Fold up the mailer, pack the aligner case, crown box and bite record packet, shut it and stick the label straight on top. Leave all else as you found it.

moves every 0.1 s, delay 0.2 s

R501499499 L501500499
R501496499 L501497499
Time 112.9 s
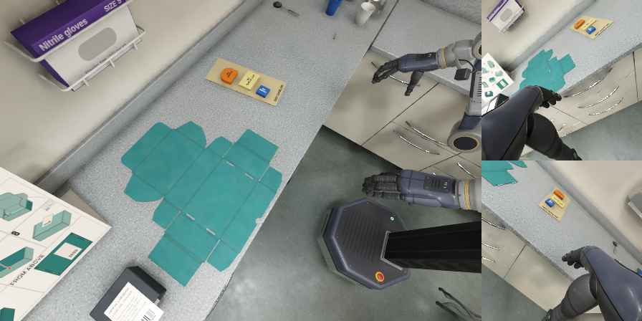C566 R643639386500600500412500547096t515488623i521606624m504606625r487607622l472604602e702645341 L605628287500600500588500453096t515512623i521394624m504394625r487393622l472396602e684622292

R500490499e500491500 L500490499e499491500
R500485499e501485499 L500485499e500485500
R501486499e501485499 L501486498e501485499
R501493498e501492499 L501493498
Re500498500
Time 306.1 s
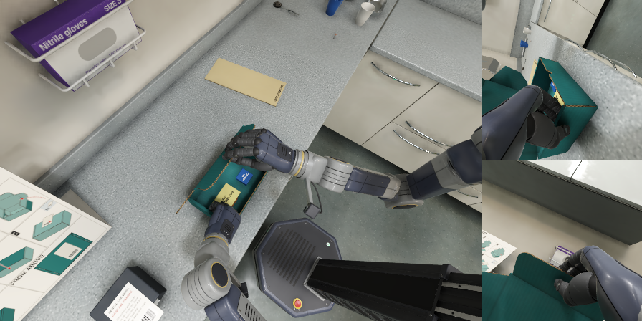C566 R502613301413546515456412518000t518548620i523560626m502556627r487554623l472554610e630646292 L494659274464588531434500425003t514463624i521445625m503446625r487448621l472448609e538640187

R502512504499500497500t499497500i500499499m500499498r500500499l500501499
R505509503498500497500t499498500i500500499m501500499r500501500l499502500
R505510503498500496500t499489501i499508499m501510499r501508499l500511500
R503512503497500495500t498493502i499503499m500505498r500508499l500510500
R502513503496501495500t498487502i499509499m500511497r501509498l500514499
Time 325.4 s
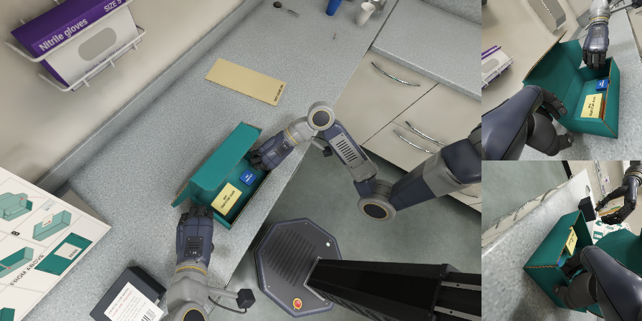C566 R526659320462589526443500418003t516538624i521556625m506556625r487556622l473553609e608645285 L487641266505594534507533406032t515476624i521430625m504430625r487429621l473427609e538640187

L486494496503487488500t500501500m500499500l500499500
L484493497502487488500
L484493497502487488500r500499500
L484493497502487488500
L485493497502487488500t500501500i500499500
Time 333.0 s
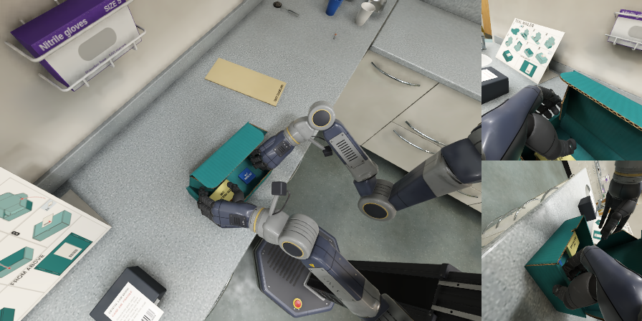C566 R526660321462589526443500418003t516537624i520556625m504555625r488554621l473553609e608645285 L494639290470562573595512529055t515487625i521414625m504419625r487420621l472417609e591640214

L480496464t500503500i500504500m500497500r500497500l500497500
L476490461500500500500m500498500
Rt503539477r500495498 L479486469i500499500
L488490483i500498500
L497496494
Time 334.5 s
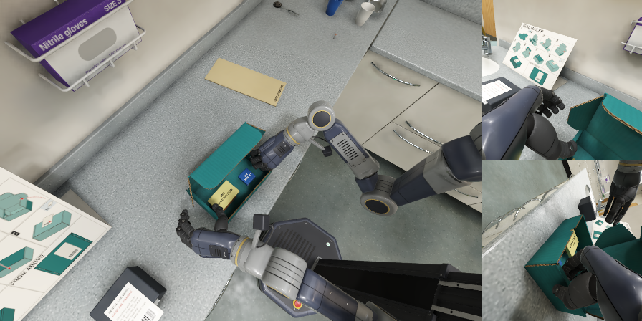C566 R526659321462589526443500418003t516538624i520556625m504555625r487554622l473553609e612646290 L484635274470562573595512529058t515490625i521417625m504417625r487417621l472414609e586642210

Re505501507
hold
hold
hold
R500499498t501533484i499476488m501493497 L497491500501506504500l500501500
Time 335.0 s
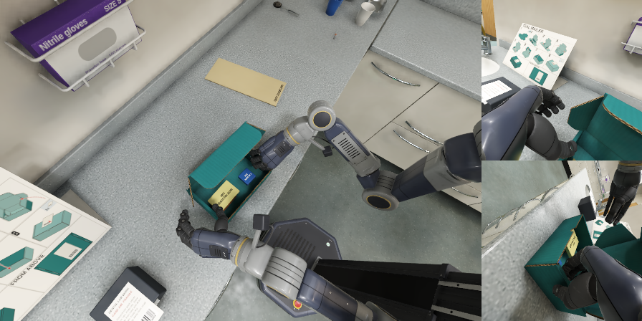C566 R526659321462589526443500418003t516538624i520556625m504555625r487554622l473553609e614646292 L484635274470562573595512529058t515490625i521417625m504417625r487417621l472414609e586642210

Rt500513495i500490496m500497499r500498499 L493482501503513508500t500499500
R499499497t500499500i500501500m500501500r500501500l500501500 L492477500503515509500t501494500i500503500m500502500
Rt500498500i500502500m500502500r500502500l500502500 L492477500503515509500t501500500i500501500m500501500r500501500l500501500
Rt500498500i499503500m500504500r500504500l500504500 L493479501503515509500t501492500i500504500m500503500
Rt500497500i500504500m500504500r500505500l500505500 L494483502503515509500t500501500i500501500m500501500l500501500
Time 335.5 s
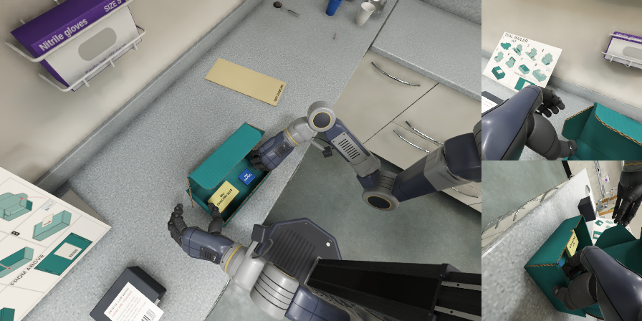C566 R526659320462589526443500418008t516534624i521558625m504557625r487555622l473555609e614646292 L480625275480555581597525507054t515487625i521418625m504418625r487417621l472415609e578644207

Rt499490500i500511500m500510500r500512500l500513500 L495489502503515509500
R501498499i500509500m500509500l500510500 L496494501503515509500r500501500l500501500
R501492499t500494500i500506500r500508500l500508500 L496496500504515509500
R501483499t500498500l500506500 L496496500504515509500t499500500m500501500r500502500l500501500
R503473499499500500500m500501500 L497497501503515509500t500499500
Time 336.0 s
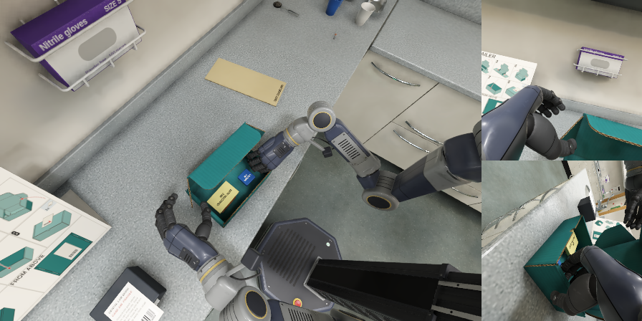C566 R526658320461588526443500418028t515525624i520568625m504567625r487567622l473567609e613646292 L478620276494549587590540484053t515487625i521419625m504419625r487418621l472417609e568646207

R506466499497500501500t500499500i501501500m500502500r500502500 L497497501503515510500l500501500
R517468497491501502500 L496496502503515510500i500501500
R526472495485502503500t500499500i500502500m500502500r500502500l500502500 L496496502503515509500r500501500l500501500
R523475499482503503500t500499500 L497496502503515509500t500494500i500503500m500502500
R515476506482502503500t500498500i500502500m500501500r500501500l500502500 L497496501503515509500t500500499i500501500m500501500l500501500
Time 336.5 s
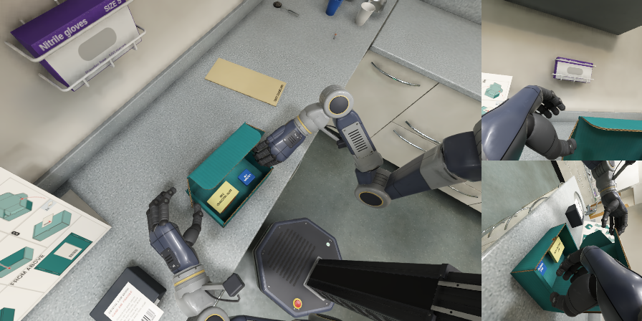C566 R533641318459590513442485420031t515524624i521569625m504570625r487570622l473572609e609645294 L476619277512545588572558461052t515486625i521420625m504420625r487420621l473418609e555646205

R506476513482502504500m500501500 L497497502503515509500t500493499i500504499m500503499
R499477518482502504500t500498500i500502500m500502500r500502500l500502500 L496497503503515509500t500501500i500501500m500501500r500501500l500501500
R495477519482502503500i500501500e478491520 L497497503503515508500
R495477519482502503500t500498500i500502500r500502500e485491523 L498498502503515508500r500501500l500501500
R497477519482502503500i500501500m500501500e491492524 L499499503503514509500t500501500
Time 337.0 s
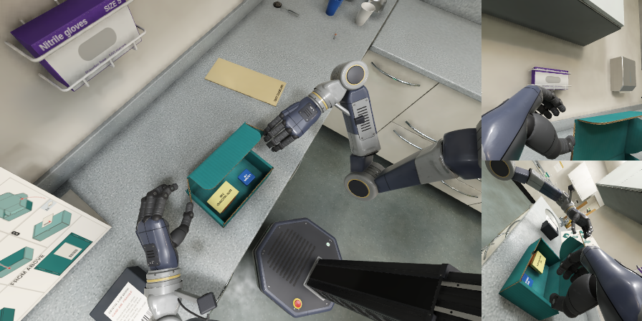C566 R534629324455588486441459431035t515522624i521572625m504572625r487572622l473574609e598642301 L474617278528544585550569448046t515483624i521423625m504422625r487421621l473419609e539643202

R496478518483503504500t500498500i500502500m500502500r500502500l499502500e496494523 L500500504503514510500t500499500i500501500r500501500l500501500
R494484516483503504500i500501500e499496517 L500501504503515509500t500499500m500501500
R492491513482502504500t500498500i500502500e501497511 L500501504503515509500r500502500l500501500
R489496510482502504500i500501500m500501500l500501500e500498505 L500501504502515509500
R488500508483503504500t500498500i500502500m500501500r500501500l500502500 L500501504502515509500t500499500l500501500
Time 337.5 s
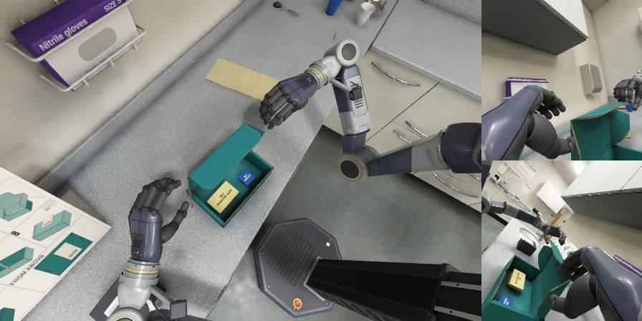C566 R530619332449576460441435452039t515520624i521574625m504574625r487575622l472576609e596639311 L474618280543546578521579442046t515483624i521423625m504423625r487422621l473420609e524637203

R488501507483503504500i500501500m500501500 L500501504503515509500i500501500m500501500
R488501507483503503500t500498500i500501500m500502500r500502500 L500501504503514508500
R489501507483502503500i500501500 L500500503501508505500
R490501507485502503500m500501500
R495501503491502502500
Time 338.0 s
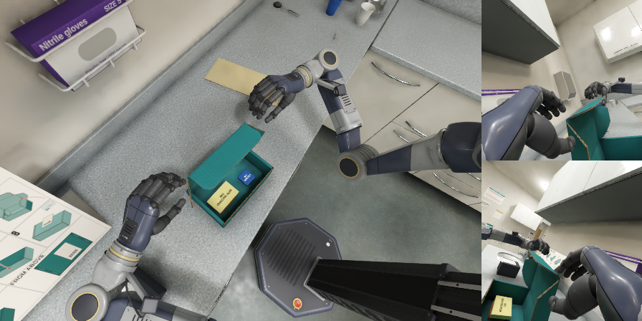C566 R522619336443557440443420479043t515518624i521576626m504576625r487576622l472578609e595638311 L473619282554550567495582443044t515483624i521424625m504424625r487423621l473421609e511628206

L502499499500500500500
hold
R501499500
R499500499 L502500501
R492503492 L508503509e501501500
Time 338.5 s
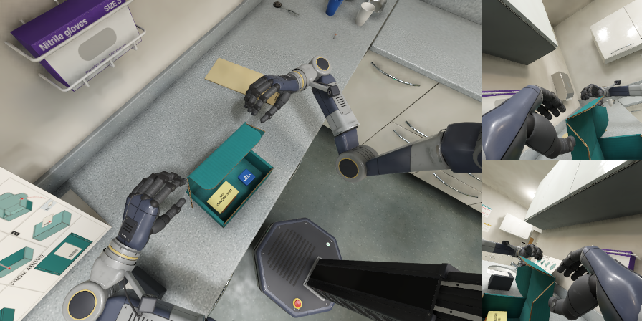C566 R521619337442551437444418486044t515518624i521576626m504576625r487577622l472578609e594638310 L473619282554551567494582443044t515483624i521424625m504424625r487423621l473421609e511628206

R485506485 L513507516
R487509487 L511509514
R493511494 L506510508
R498507498 L503507503
R500502498 L503502502
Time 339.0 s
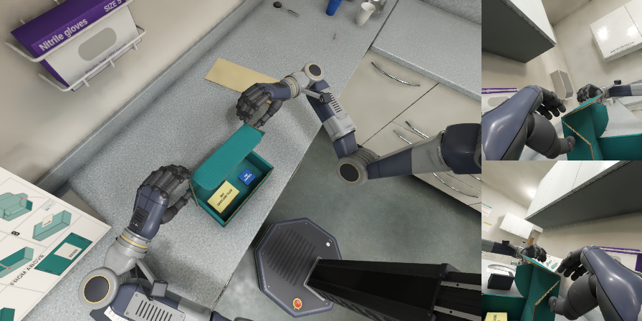C566 R515623332442551437444418486044t515517624i521576626m504576625r487577622l472578609e595639307 L477623287554551567495582443044t515483624i521424625m504424625r487423621l473421609e513630207

R497501495t501500501 L506501505
R494501492 L509501508
R495501493 L507501506
Ri500499500
L502500501
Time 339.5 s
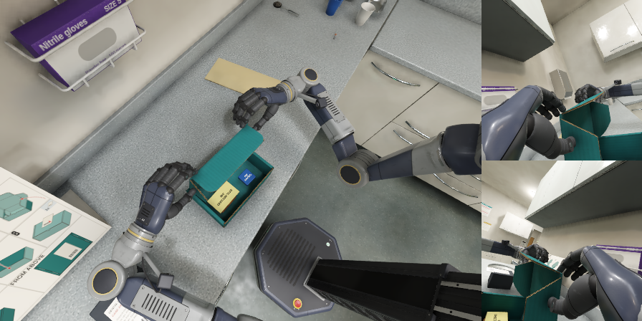C566 R513624329442551437444418486045t515516625i521577626m504576625r487577622l472578609e595640306 L479624290554551567494582443045t515484624i521424625m504424625r487423621l473421609e514631208

Rt500502500 Lt500498500i501500500
hold
R503502497 L504502499
R506506494500501501500t500502499 L507506497501501500500
R509508491t500502499 L511509494
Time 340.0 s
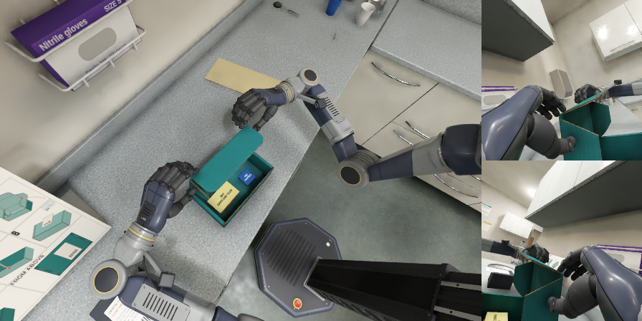C566 R513624329442551437444418486045t515517625i521577626m504576625r487577622l472578609e595640306 L479624290554551567495582443045t515483624i522423625m504424625r487423621l473421609e515631208

R512508488 L513508491500501500500t499498500
R513507488 L514507489t499499500i499501500
R513506488 L514507488
R510505490t501500500 L512506491
R507503493t501499500 L507503495t501501500
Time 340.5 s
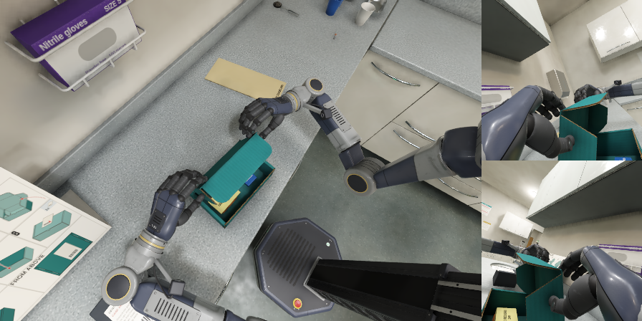C566 R519629324441551437444418486042t515519624i521576626m504576625r487577622l472578609e603643300 L485628285555551567494582443043t514481624i521423625m504424625r487423621l473421609e521635206

R504501496 L504501498
Lt501502500
Rt501499501 Li500502500
hold
Lt501501500
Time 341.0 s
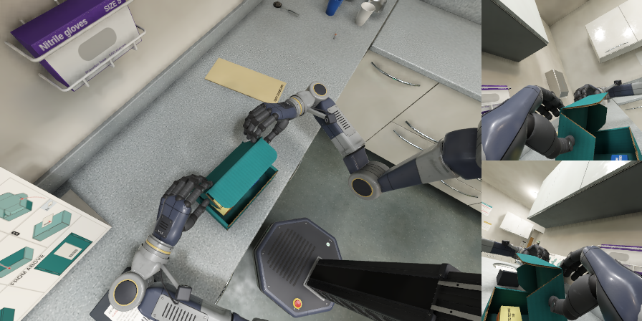C566 R521629322441551437444418487043t515518624i521576626m504576625r487577622l472578609e605644299 L487629284555551567494582443043t514482624i521423625m504424625r487423621l473421609e523636205

R502501499 L502501499
R504504497 L505504498
R507507494500501500500 L508507497t502501501i501501500
R509509492 L510508494
R510510491 L511509492
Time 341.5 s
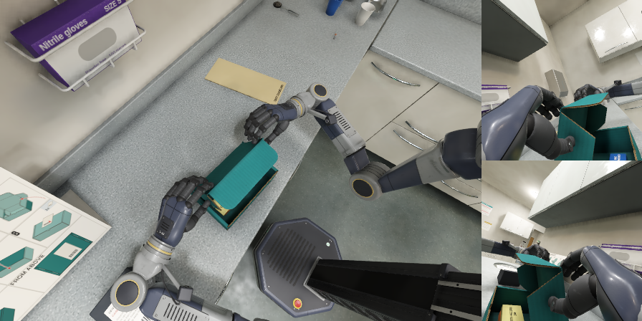C566 R522631321440551438444418487044t515518625i521576626m504576625r487577622l472578609e607644298 L488631283555551567494582443044t515483624i521424626m504424625r487423621l473421609e524637205

R510510490501501499500 L511510491499499501500
R509509491501502499500 L510510492
R506506495 L506506495499499501500t501499500
Li499501499
Lt501499499
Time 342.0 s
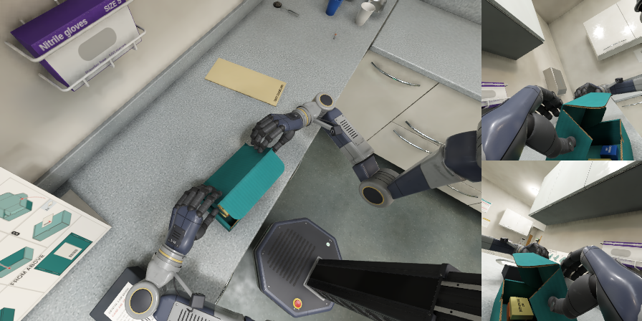C566 R527636317440552440443419487044t515517625i521576626m504576625r487577622l472578609e614646294 L493636279553552567493581442045t515484625i522424626m504424625r487423621l473421609e531640203

hold
Lt500499499
R501499499 Li500501500
Rt500500499
hold
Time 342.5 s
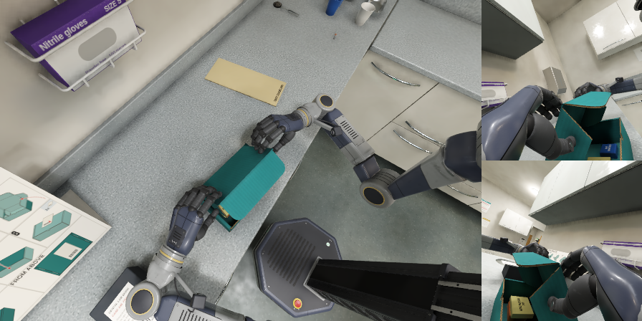C566 R526636317440552439443419487044t515517625i521576626m504576625r487577622l472578609e614646294 L493636279553552567493581441044t516483624i521424625m504424625r487423621l473421609e530640203

hold
Lt500499501
Li500502501
R502501498500501499500i500501500 L503501499
R505505497 L505505497500499500500
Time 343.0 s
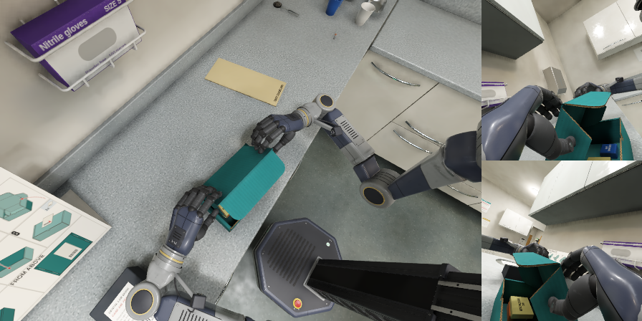C566 R526636317440552439443419487045t515517624i521576626m504576625r487577622l472578609e614646294 L492636279553552567493581441044t515483624i521423625m504424625r487423621l473421609e530640203

R509508495502503499500t500501501 L508508494498497501500t500499500i501502500
R512511493503505497500 L510510491496495503500t500499500
R513511491503506496500i500499500 L511511489496494504500
R511510491503506496500 L510510490496494503500i500502499
R509508493503505496500 L508508492496495502500
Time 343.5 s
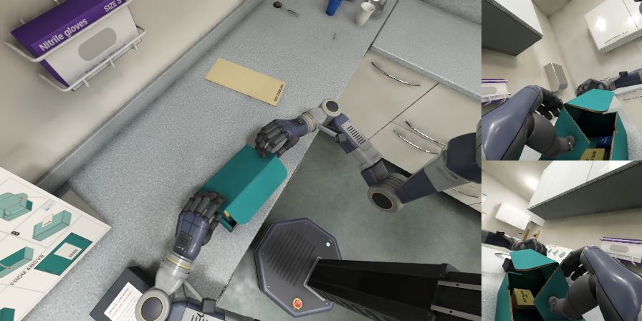C566 R531641315438557446439422488045t515518625i521578626m504576625r487577622l472578609e623646289 L496640276547557567495578438044t514482625i522423626m504424625r487423621l473421609e539643202

R507506495502504497500 L505506494497497502500
R505503497 L503503495t501500500
Ri500497500 L502501497500499501500t500501500i499503500
hold
Ri500496499 L501500500500500500500
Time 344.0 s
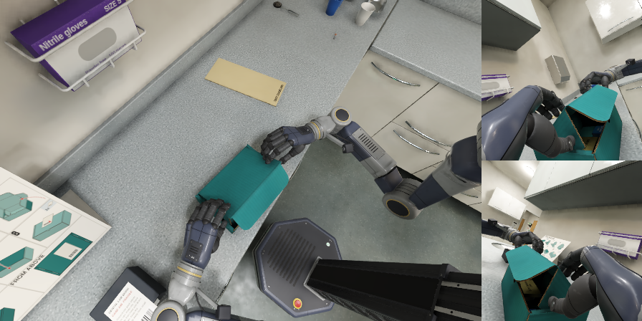C566 R534644313438561451435425490044t515518625i521578626m504576625r487577622l472578609e630646286 L498643273541561568497575434044t515482625i521423625m504424625r487423621l473421609e545645202

R501500499
R501497502501501499500
R501489508501503498500
R498481514501505496500t500499500i500499500m500501500r500501500l500501500
R489480518501509492500i500502501
R482481515502513490500t500498500i500503501r500502500l500502500
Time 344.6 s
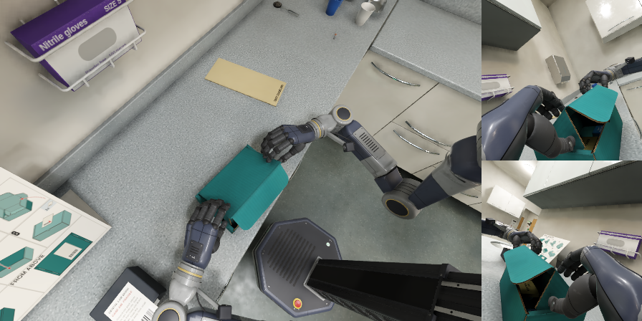C566 R534641315438563454433427491043t515518625i521574625m504576625r487577622l472578609e627646287 L498644273541561568497575434044t515482625i521424626m504424625r487423621l473421609e545645202

R480481504502515489500m500501500
R481481489503515488500t500498500i500502500m500501500l500502500
R482481471503515488500
R484481458503515489500i500502500m500501500r500501500 Li500502499
R485481455503515490500t500499500m500501500
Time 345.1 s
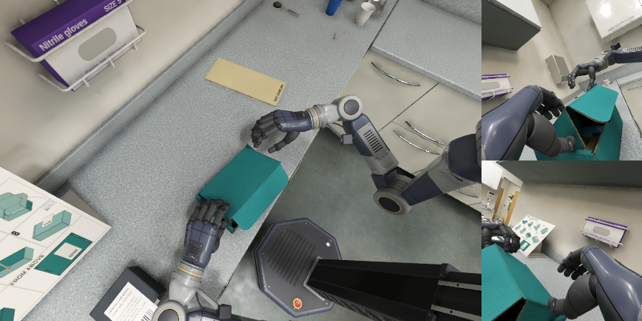C566 R523630315444579474417444509048t515516625i521578626m504578625r487579622l472581609e625646289 L498644273541561568497575434044t515482625i521424625m504424625r487423621l473421609e545645202

R487486458502515490500t500498500m500502500r500502500l500501500
R493501461502515489500i500501500
R500516464502515489500i500501500l500502500 Li501502500
R504525468502514490500l500501500
R506527475502511492500
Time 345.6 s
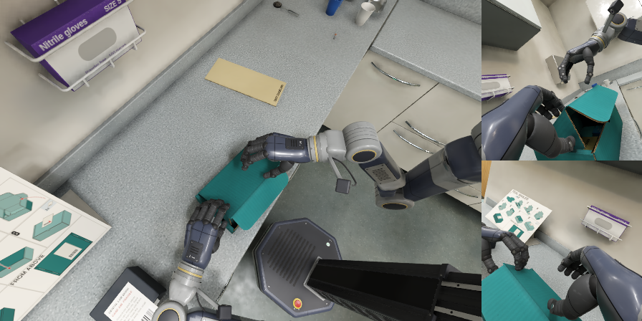C566 R518627295455589490413459528051t515514625i521579626m504580625r487580622l472582609e621646292 L498644273541561568497575434044t515482625i521424625m504424625r487423621l473421609e545645202

R504521488
R502513498 Li500502500
R501506501
L501498499
L498493499
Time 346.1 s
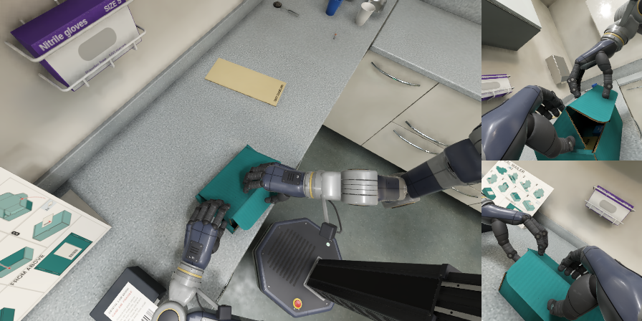C566 R520638287462593497414466538051t515514625i521580626m504580625r487580622l472583609e624646292 L498644273541561568497575434044t515482625i522424625m504424625r487423621l473421609e545645202

L493488501499501501500i499501501
L484485510495504503500i499499501e466490495
L476486521492508506500
L473489530490510508500i500499500
Rt501500499 L477495537489510509500
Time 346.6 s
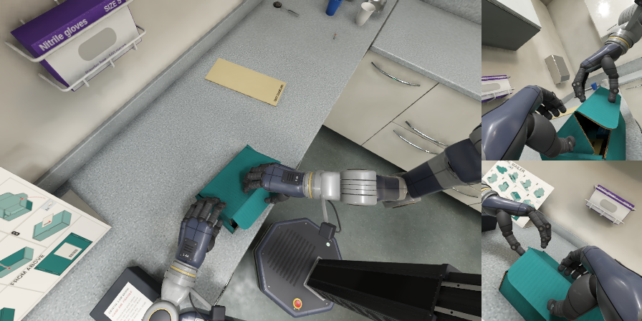C566 R520638287462593497414466537052t515513625i521580626m504580625r487580622l472583609e624646292 L493639276542566562491571431043t515482625i521425626m504424625r487423621l473421609e531640201

L485503543489510509500
R502500500 L493510548489511509500
L496514549489511510500
L499519545488510510500
L508529534488510510500
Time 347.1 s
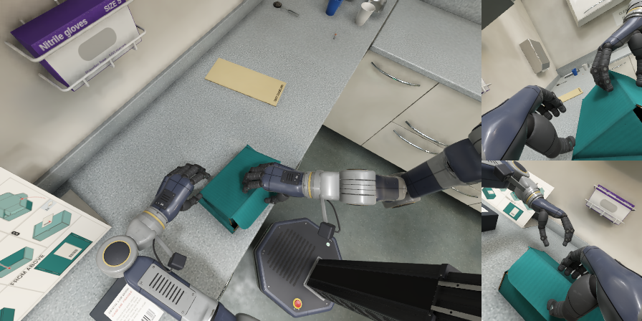C566 R520638287462593497414466537052t515513624i521580626m504580625r487580622l472583609e625646292 L482641297542583537466552422044t515482625i521424626m504424625r487423621l473421609e506623215

Rt499500501 L516537523489510509500
Ri500500499 L517535517491509508500
L514528512493507507500
L511519506496504505500
L509512500498502502500
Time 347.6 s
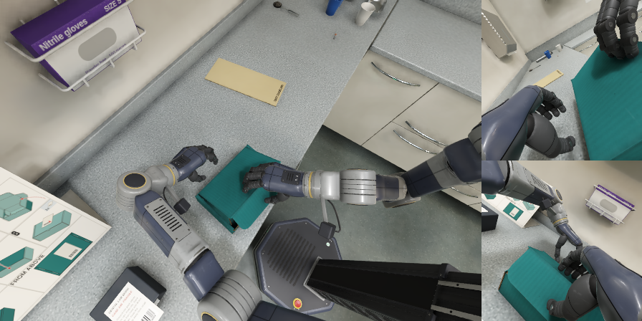C566 R520638287462593497414466537052t515513625i521581625m504580625r487580622l472583609e625646292 L486657311533594512445529422044t515482625i521424626m504424625r487423621l473421609e503614232

L508507495499501501500
Ri500500501 L508504494
L506502495
L504501497
hold
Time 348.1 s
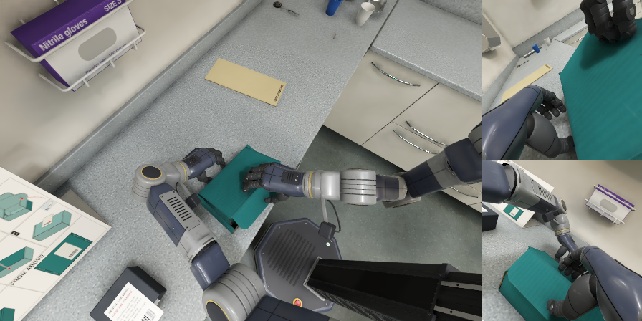C566 R520638287462593497414466538053t515513625i521581626m504580625r487580622l472583609e625646292 L490663311530595508442525423044t515482625i521424626m504424625r487423621l473421609e505617230

hold
hold
R494502507500501500500 L502499499
R487505513t500500499i500499499 Le497498499
R487507513
R491507509t499502499
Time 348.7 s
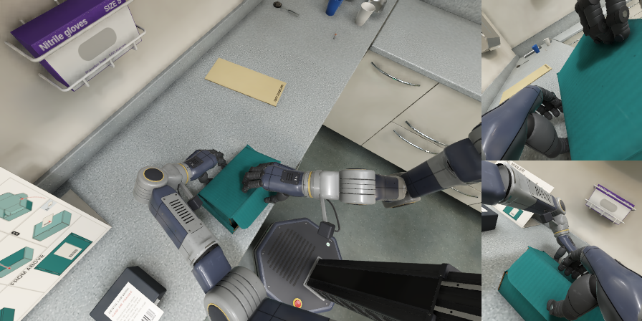C566 R518639289462593497414466538054t515512625i521581626m504580625r487580622l472583609e623646292 L491663310530595508442525423044t515482625i521424626m504424625r487423621l473421609e505617229

R495504505t499503500
R499502502t499504500i500501501 Li500500499
R502505499
R504508497t499504500 Li501500499
R503507497i500499500
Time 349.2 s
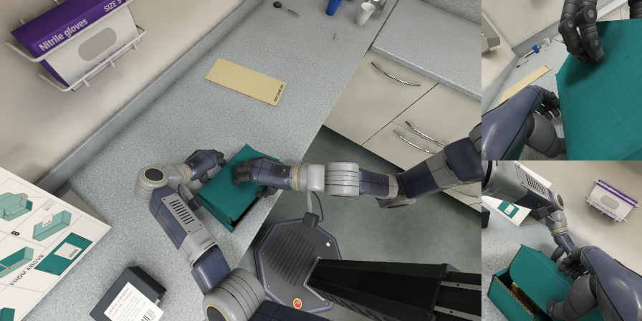C566 R515642292462593497414466538054t515512624i521581625m504580625r487581622l472583609e622646292 L491663310530595508442525423044t514483625i521424625m504424625r487423621l473421609e505617229

hold
Rt499504501 Lt501500500
hold
Li500500501
Rt499505500i500498500
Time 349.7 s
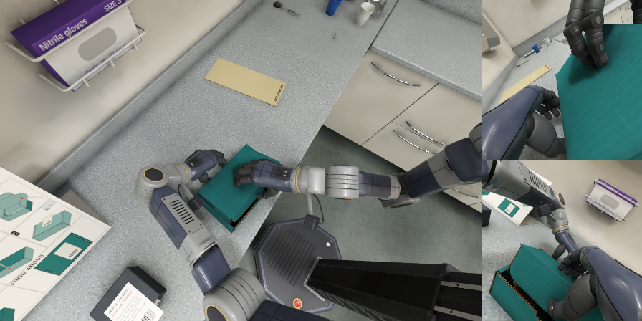C566 R515643291462592498414465538054t515512625i521581626m504581625r487581622l472583609e624646292 L491663310530595508442525422044t515482625i521424625m504424625r487423621l473421609e505617229

R501502499t500507499i500497500m500498500r500495500l500495500
R503508497t500508499i500496500
R506514495
R511514491t500506499
R514512488500499499500
R511514489r501498499
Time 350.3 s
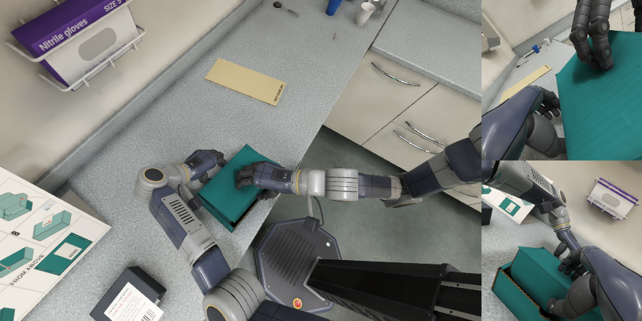C566 R517647290462592498414465538051t516515625i521579626m504582625r487578622l472578609e628646293 L491663310530595508442525423044t515482625i521424626m504424625r487423621l473421609e505617229

R507518493t499495501i500502500m500498500r501503500l500505500
R504517496r501504500
R502514497r500505500
R501509498t500498500r500502500
Rm501497500
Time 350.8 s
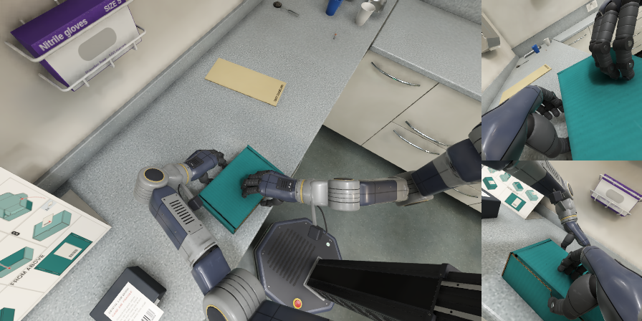C566 R520654287462592498414465538052t515514625i521579626m504583626r488580622l472582609e634646294 L491663310530595508442525423044t515483625i521424626m504424625r487423621l473421609e505617229

Rm501496500r500499500
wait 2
Rm500495500
hold
R503496496 L497494501501499500500
R505482494m500494500 L490485503502496500500
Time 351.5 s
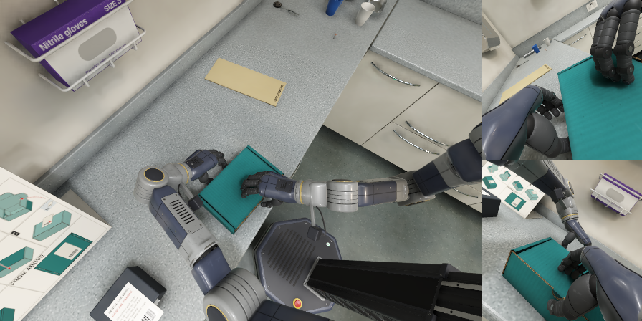C566 R520654287461592498414465538053t515513625i521580626m504582625r488581622l472583609e635646294 L491663310530595508442525423044t515483625i521424626m504424625r487423621l473421609e505617229

R509474506500497498500t500503500i500498500m500499500r500498500l500499500 L486478500504492501500t500499500i500501500m500501500r500501500l500501500
R517481528502493495500t500501500i500499500 L486476492506488502500
R522489543503490492500t500503500i500498500m500499500r500497500l500497500 L487476484508484502500i500501500r500502500l500502500
R523491548503488491500t501511498i500494499m500496499 L489475480509483502500t500499500m500501500
R522491549504488492500t500505499i500497499m500499500r500497500l500497500 L491474477508483502500t500498500i500501500m500501500l500502500
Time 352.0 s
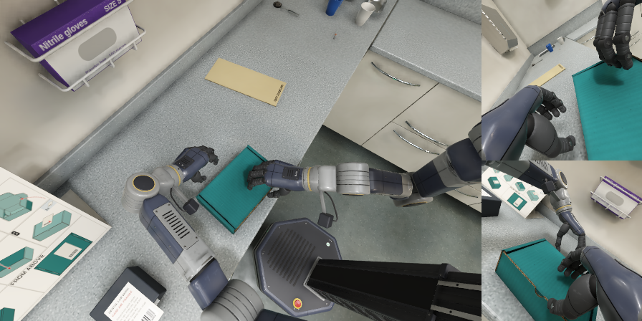C566 R528646300471596497408473527048t515515625i521578626m504577625r488579622l473581609e634646292 L483651307524594524459532415042t515482625i521425626m504425625r487424621l473422609e506622220

R522492548504488492500t501518496i499490498m500495499 L491475476508484502500m500501500
R522492548504488492500t499500500i500499500m500500501r500497500l500497500 L491477478508484502500t500496500i500503500r500501500
R522492548504488492500t500506499i500496500m500497500l500498500 L492479480508484502500t500499500i500501500m500501500e521516478
R522493548503488491500t499492502i500503501m500500501r500498500l500497500e450495516 L495484485509484502500i500501500m500502500r500502500l500501500
R522493548503488491500m500499500e449491523 L499492492509484502500
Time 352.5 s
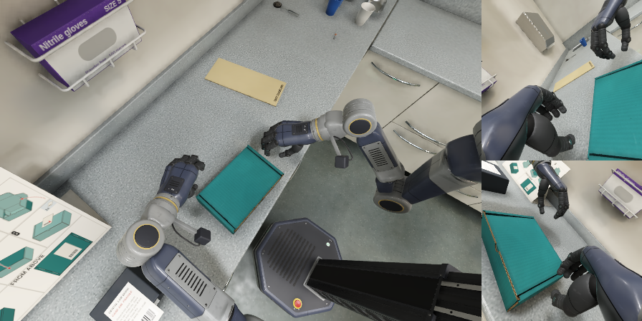C566 R538642325484599499401484506032t515526623i521572625m504574625r488575622l473577609e618646292 L478639297510590542482543412037t516479625i521427626m504426625r487426621l473424609e517633205

R522493548504488491500t500498501i500501500r500497500l500497500 L502498496508483502500t500499500i500501500l500502500
R523492548504488491500t501507499i500496500m500498500 L503499497508483503500
R521493543504489492500t501502500i500499500m500499500r500497500l500498500e476485539 L503499498507485503500t500496499i500503499m500501499r500501500
R516494535503491494500t501514497i500493499m500495499e500490540 L502499498506489502500t499499500i500501500m500501500
R513495528503493495500t500497501i500500501m500498500l500499500e519493542 L502499498505491501500
